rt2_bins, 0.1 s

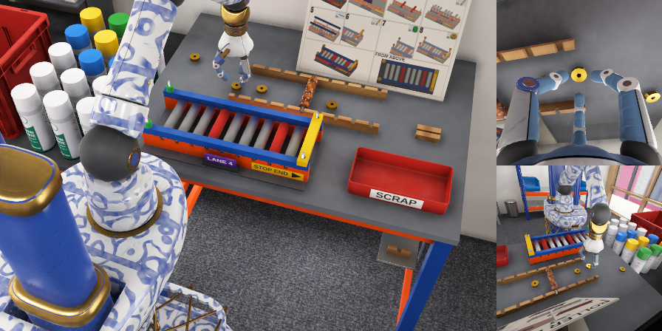R 608 -29 48, -1 1 -100, 58 82 0, 40, tips 0 -28 147, 24 14 147, -24 14 146. Base. Camera -529 -518 1077, 61 25 -75, 36 -93 -1

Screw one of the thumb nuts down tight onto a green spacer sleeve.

0 128 128 128 128 128 128 184 128 128 128 128 128 128 128 128 128 128 128 128
